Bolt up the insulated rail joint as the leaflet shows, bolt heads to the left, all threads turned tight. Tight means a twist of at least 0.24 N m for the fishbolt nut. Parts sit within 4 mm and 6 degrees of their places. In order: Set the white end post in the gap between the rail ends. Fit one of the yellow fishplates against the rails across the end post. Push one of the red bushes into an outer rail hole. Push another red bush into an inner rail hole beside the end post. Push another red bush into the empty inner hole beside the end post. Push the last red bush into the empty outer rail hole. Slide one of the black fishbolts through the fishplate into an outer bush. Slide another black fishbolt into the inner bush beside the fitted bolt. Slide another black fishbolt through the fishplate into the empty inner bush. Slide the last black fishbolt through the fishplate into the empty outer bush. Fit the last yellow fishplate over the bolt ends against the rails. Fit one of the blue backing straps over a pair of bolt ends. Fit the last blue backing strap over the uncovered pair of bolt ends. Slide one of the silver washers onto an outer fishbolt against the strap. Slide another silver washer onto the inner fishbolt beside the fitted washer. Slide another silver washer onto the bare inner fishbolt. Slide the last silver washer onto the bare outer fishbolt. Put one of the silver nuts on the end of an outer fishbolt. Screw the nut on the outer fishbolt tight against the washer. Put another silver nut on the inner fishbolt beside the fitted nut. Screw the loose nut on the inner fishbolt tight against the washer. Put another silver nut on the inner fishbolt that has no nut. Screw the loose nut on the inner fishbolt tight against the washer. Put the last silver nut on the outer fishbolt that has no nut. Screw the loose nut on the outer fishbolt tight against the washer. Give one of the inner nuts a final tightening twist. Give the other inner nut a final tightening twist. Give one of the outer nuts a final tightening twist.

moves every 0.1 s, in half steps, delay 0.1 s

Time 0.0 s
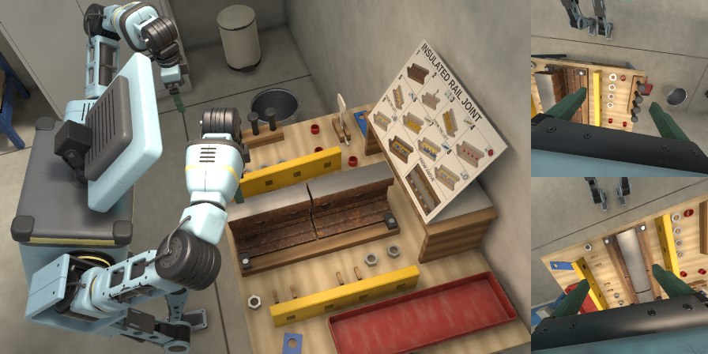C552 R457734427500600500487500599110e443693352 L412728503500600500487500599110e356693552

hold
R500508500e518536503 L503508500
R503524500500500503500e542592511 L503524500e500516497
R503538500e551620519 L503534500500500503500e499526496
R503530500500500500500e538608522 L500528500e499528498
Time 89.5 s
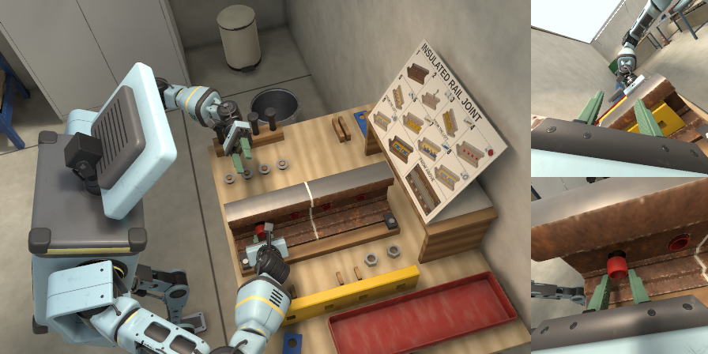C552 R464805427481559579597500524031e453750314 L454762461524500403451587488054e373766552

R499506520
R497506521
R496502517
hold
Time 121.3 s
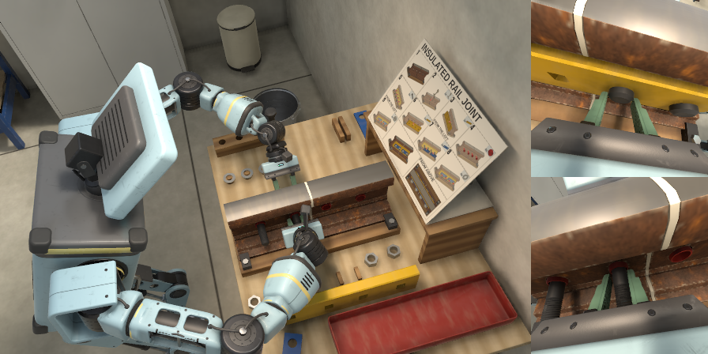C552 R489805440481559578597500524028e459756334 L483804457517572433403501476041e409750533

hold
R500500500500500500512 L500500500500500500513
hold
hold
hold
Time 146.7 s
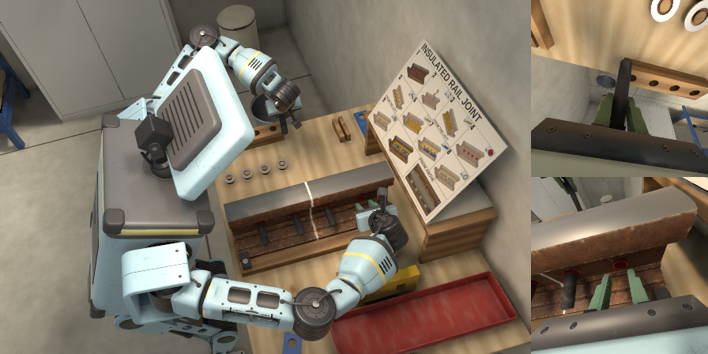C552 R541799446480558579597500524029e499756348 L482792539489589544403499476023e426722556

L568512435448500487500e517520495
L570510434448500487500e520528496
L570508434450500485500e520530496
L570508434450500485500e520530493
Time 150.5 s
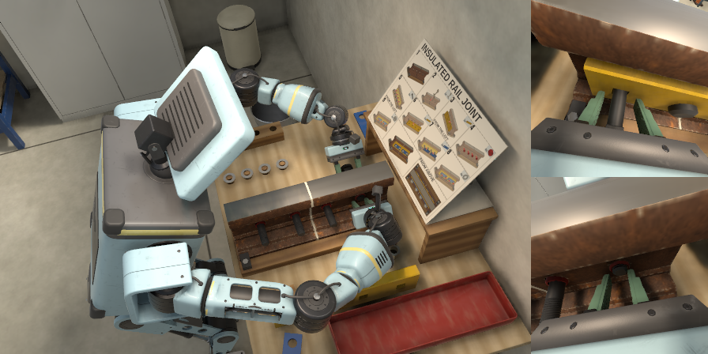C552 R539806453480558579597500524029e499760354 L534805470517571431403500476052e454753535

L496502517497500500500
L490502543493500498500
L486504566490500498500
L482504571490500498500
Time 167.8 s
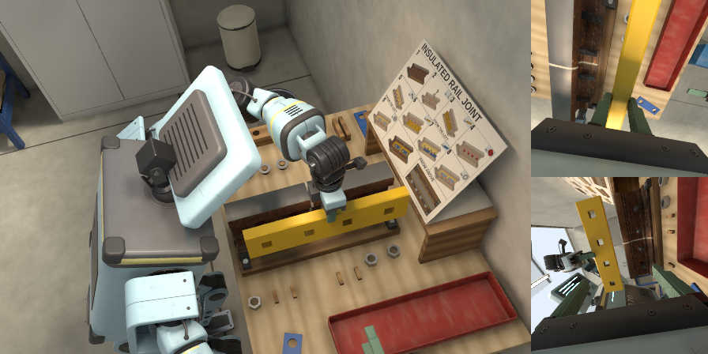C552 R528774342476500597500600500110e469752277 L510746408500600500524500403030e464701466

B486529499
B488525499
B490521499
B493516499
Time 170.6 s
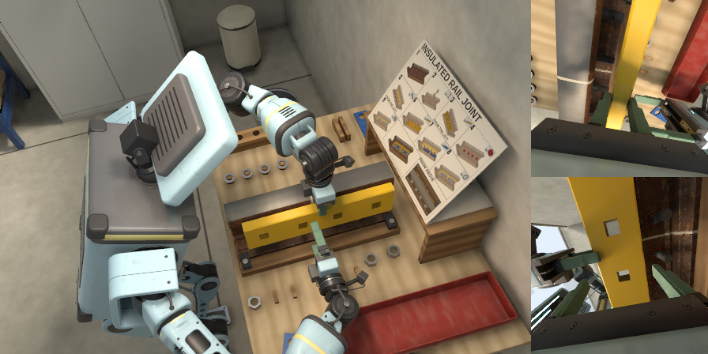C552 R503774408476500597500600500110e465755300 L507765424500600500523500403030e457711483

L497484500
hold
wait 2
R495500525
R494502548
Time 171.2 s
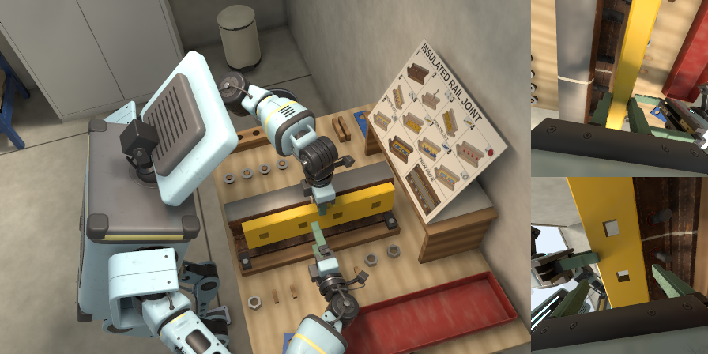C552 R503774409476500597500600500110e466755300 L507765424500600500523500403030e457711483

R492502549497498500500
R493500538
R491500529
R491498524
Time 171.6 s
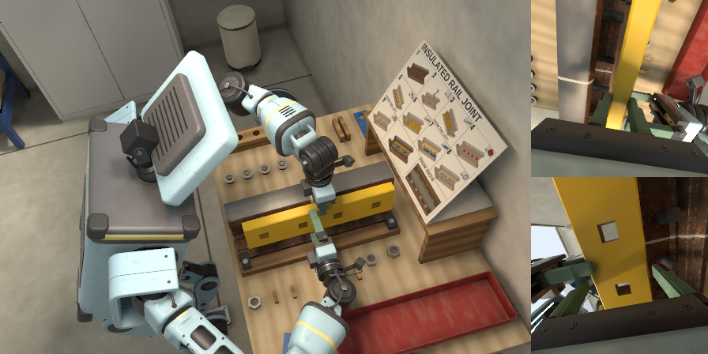C552 R502774419475501597500600499110e470757305 L507765424500600500523500403030e457711483

R493498514
hold
hold
R497500500502500499474
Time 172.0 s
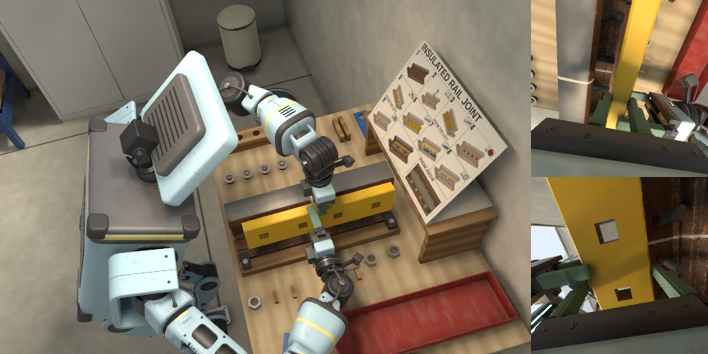C552 R501774421476501597500600499110e471757306 L507765424500600500523500403030e457711483

hold
R497498500500500500500
hold
hold
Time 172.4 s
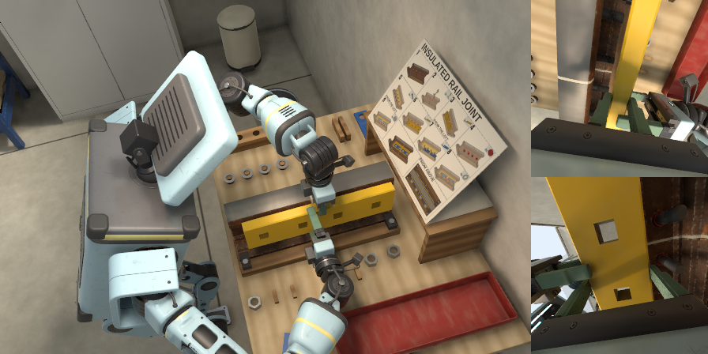C552 R501774421476501597500600499099e471758306 L507765424500600500523500403030e457711483

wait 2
L497500500500500500522
hold
R498490501
hold
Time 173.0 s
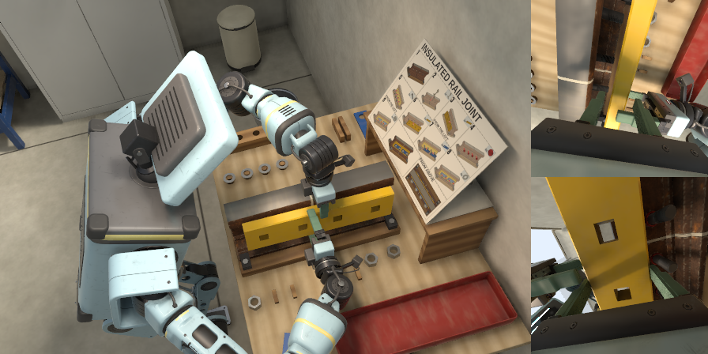C552 R501776421476503597498600496099e471757306 L507765424500600499523499403052e457711484

L495498504
L495476512
R500492500 L493454525500502497506
R500522497502500496500 L488466547494514487500
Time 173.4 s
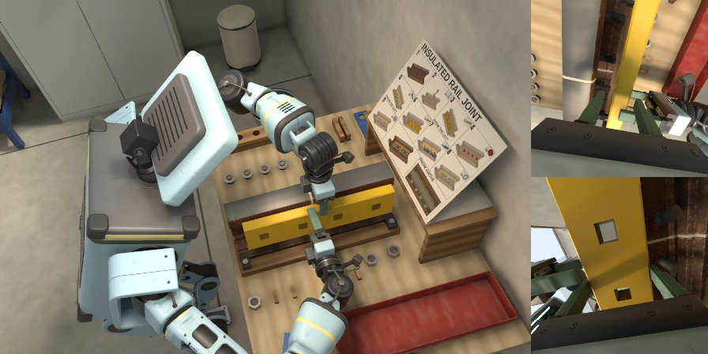C552 R501776421476503597499600497099e471757306 L507761426500600500523500403052e456710484

R499554496496500495500 L484490567486528478515
R500572497493500495500e502516509 L482510580483536472500
R502568499493500495500 L482518580482538468510
R502558496 L479520577481540469500
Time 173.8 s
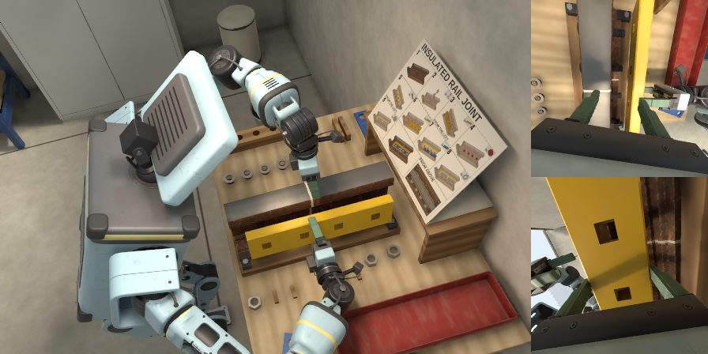C552 R502790420475510596501599490099e472760308 L504760440516598488501488401075e451707506

R499550498500500497500 L479522577482540470510
R497538503 L479520577484540469500e432548620
R497528505 L478520578482538468500e423556612
R495512504 L478522575481538469500e420564600
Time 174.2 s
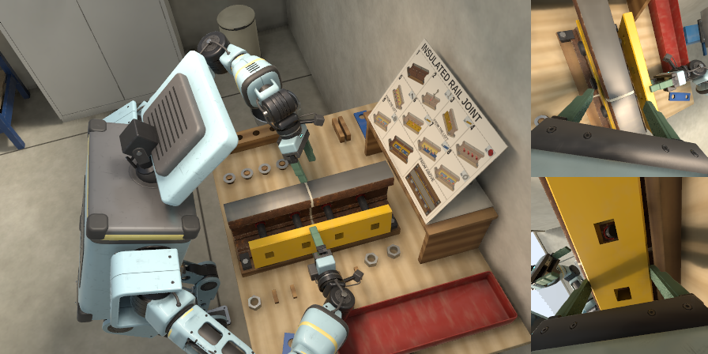C552 R502802420475514596502599486099e473764310 L500765457531589467467478408088e439716535

L478526569482540470500
R500486500 L482534558482540470500
L484542549482540470503
L486552536484540469500
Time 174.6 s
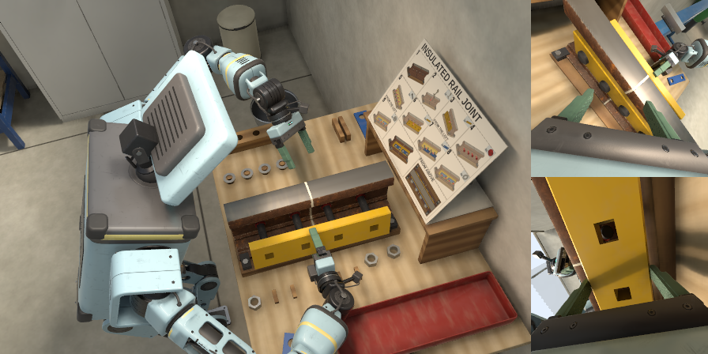C552 R502804421475514596502599486099e473766311 L496771470537575445436477427088e421731554

L490560525482538468500
L492568512482538468500
L493574504484538469500
L493580498484538469500
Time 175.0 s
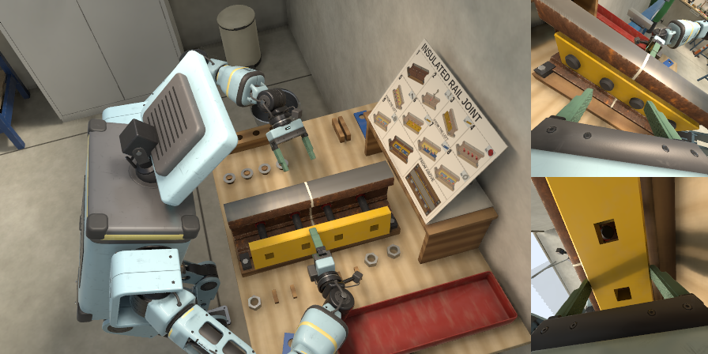C552 R502804421475514596502599486099e473766311 L494785475533558425414486451091e412747559

L493582492484538469500
L499576477487530476500
L503568460492518485500
L504542468
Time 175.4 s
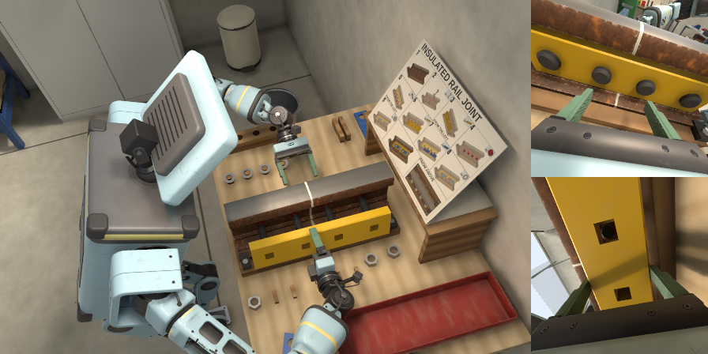C552 R502804421475514596502599486099e473766311 L494801471522543413403498474091e412765556

L501516486
hold
L497500500500500500500
hold
hold
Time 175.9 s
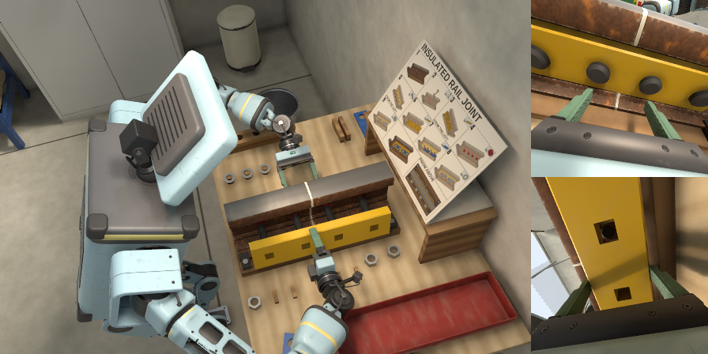C552 R502804421475514596502599486099e473766311 L494805468522542412403500476091e415769553

R497486505507500496500 L499494490e510490499
R495484512512498495500 L503490479
R493484514512498495500 L505490475
R493488514 L503496479
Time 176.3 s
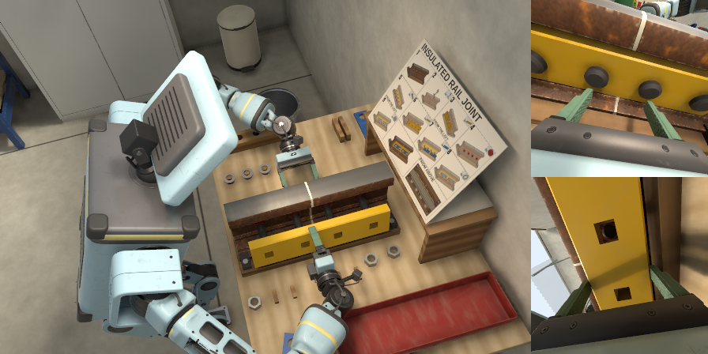C552 R501803422475511596503599489099e473767312 L495804465522542412403500476091e416768553

R495490515509502498500 L503498482
R495488515513500499500 L501498483
R495484512516498500500 L501498489
R498478510516500500500
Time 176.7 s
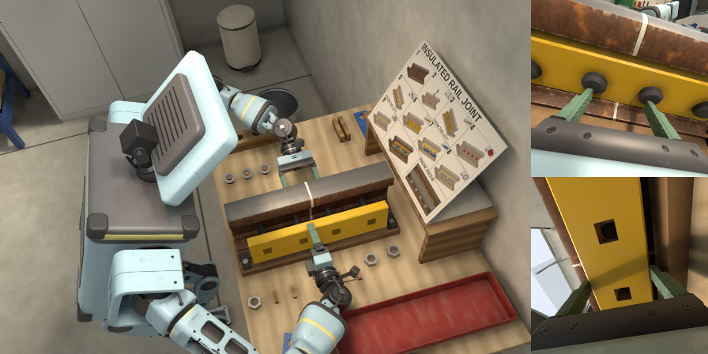C552 R500803425475508597502600493099e473769313 L496804463522542412403500476091e419768552

R498480507513500499500
hold
hold
hold
R497482508511500498500
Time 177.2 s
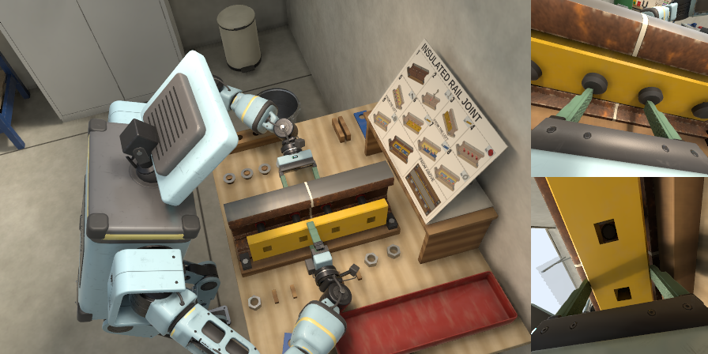C552 R500803426475504597501600496099e473771315 L496804462521542412403500477091e419768552

R493480517514500498500
R493482525514500498500
R491480529
R489480533
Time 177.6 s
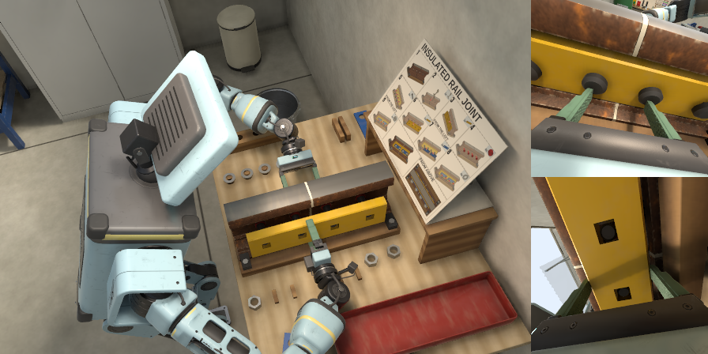C552 R499803430475501597500600499099e473773316 L496804462521542412403500477091e419768551

R489480533
hold
R494482511
R497482505
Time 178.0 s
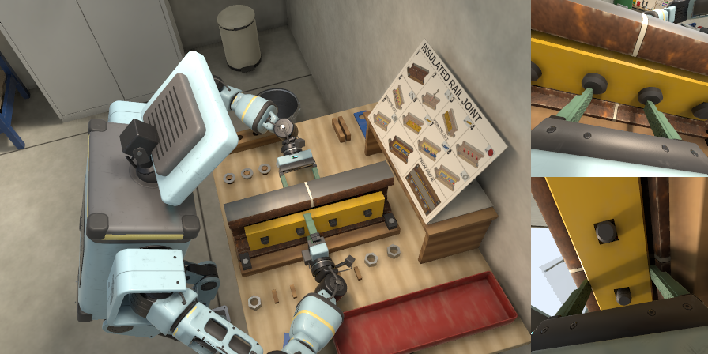C552 R498802434476501597501600499099e475774319 L496804462521542412403500477091e419768551

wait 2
R497488503
R497494503
R496500501e501506507
R497506503
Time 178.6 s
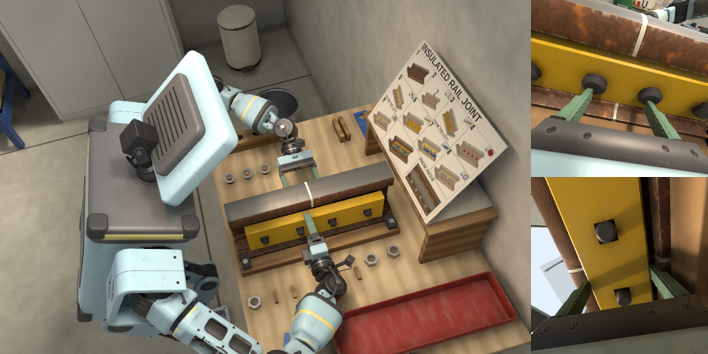C552 R498802435475500597501600500099e475775319 L496804462521542412403500477091e419768551

hold
R497506503503500497511
hold
R495512504503500497500
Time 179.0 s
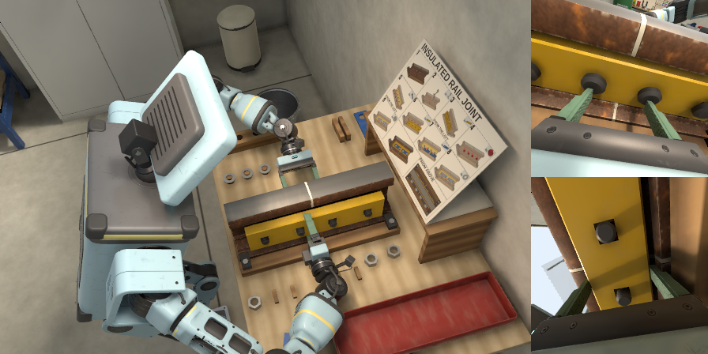C552 R498801434475499597500600502109e475774320 L495804462521542412403500477091e419768551

hold
hold
hold
R501516492
R504516478502500499471
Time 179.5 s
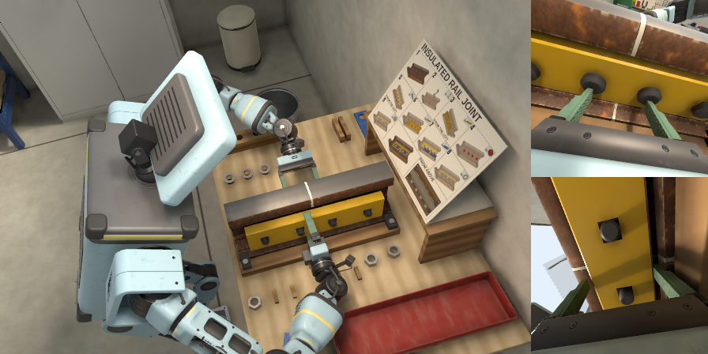C552 R498801434475498597501600502109e475774320 L495804462521542412403500477091e419768551

R511512477500502500500
R518504479497502500460
R524498487494504500490
R523496496496506501490
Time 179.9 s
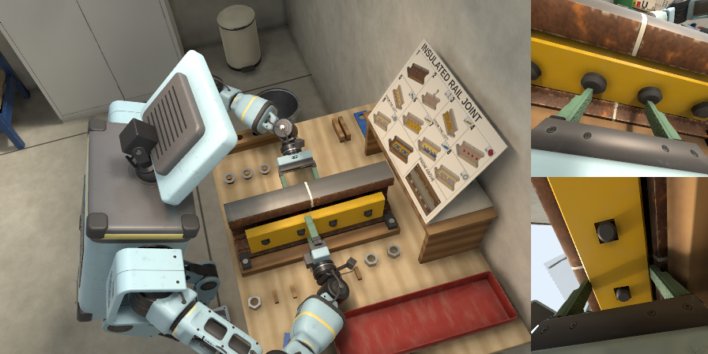C552 R499803432474498597500600502099e474775319 L495804462521542412403500477091e419768551

R519496507497506503490
R514496517498506501500
R511496525
R506496532
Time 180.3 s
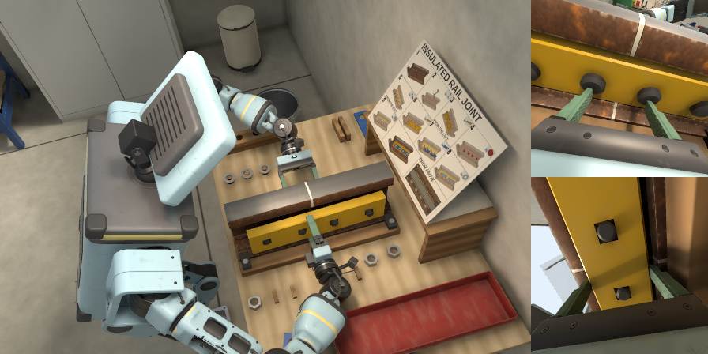C552 R500803433474501597500600499099e475773320 L495804463521543412403500477091e419768551

R505496539
R504496541
R506498537
R506498534
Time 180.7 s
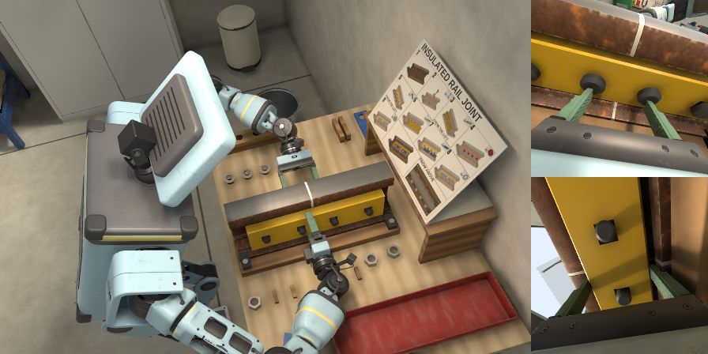C552 R499802435475503597501600497099e476773321 L495804462521543412403500477091e419768552

hold
hold
hold
hold
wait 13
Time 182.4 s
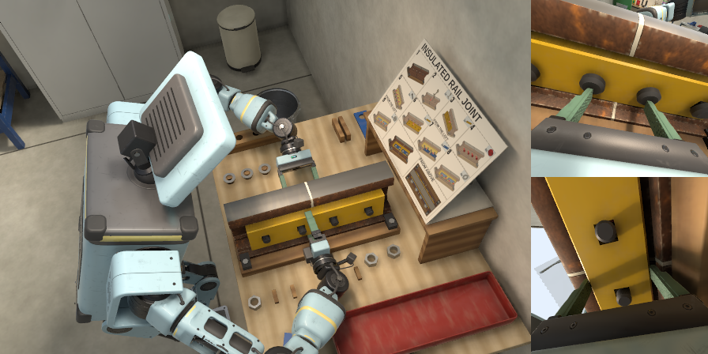C552 R499802435475504597501600496099e477772321 L495804462521543412403500477091e419768552

hold
hold
hold
hold
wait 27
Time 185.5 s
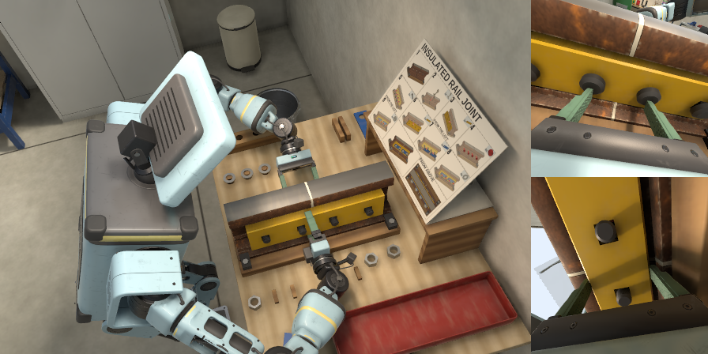C552 R499802435475504597501600496099e477772321 L495804462521543412403500477091e419768552

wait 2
R504498526
R502498514
R498498504508502503500
R495498497507500502500
R493498495
